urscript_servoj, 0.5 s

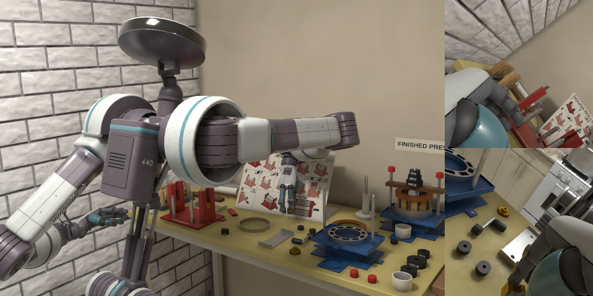R joints 105 17 -107 76 117 -103 -139, 643 -44 74, -6 -3 -100, -95 -29 6, 18, tips 26 42 153, 31 72 156, 6 89 154. L joints -42 -4 49 122 139 -56 -19, 166 427 83, 67 -74 -4, -74 -67 -3, 60, tips 21 -18 153, 30 -98 155, 6 -98 155. Torso joints 515. Base. Camera -755 -946 675, 73 65 -20, 66 -75 -5
servoj([1.8251, 0.3011, -1.8702, 1.3178, 2.0434, -1.8048, -2.4340]) # right
rq_move(216) # right
set_thumb([0.026, 0.042, 0.153]) # right
set_index([0.031, 0.072, 0.156]) # right
set_middle([0.006, 0.089, 0.154]) # right
servoj([-0.7245, -0.0702, 0.8472, 2.1245, 2.4189, -0.9721, -0.3379]) # left
rq_move(127) # left
set_thumb([0.021, -0.018, 0.153]) # left
set_index([0.030, -0.098, 0.155]) # left
set_middle([0.006, -0.098, 0.155]) # left
set_torso([0.515])
set_base([0.000, 0.000, 0.0000])

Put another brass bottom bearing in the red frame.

servoj([1.9147, 0.3238, -1.7684, 1.3977, 2.2757, -1.6951, -1.9805]) # right
rq_move(247) # right
set_thumb([0.027, 0.056, 0.149]) # right
set_index([0.030, 0.058, 0.151]) # right
servoj([-0.7241, -0.0702, 0.8479, 2.1259, 2.4199, -0.9720, -0.3375]) # left
set_thumb([0.022, -0.018, 0.153]) # left
set_middle([0.006, -0.098, 0.154]) # left
set_torso([0.514])
set_base([0.000, 0.000, 0.0002])
